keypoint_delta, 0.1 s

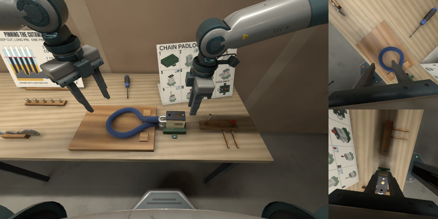R 112 378 321, -1 100 0, 0 0 -100, 33. L -232 316 299, 0 100 0, 51 0 86, 62. Base. Head 0 50. Camera 519, 0 77 64, 100 0 0

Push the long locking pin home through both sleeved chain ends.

R559498502501500500501499500 L500500500 B500500500
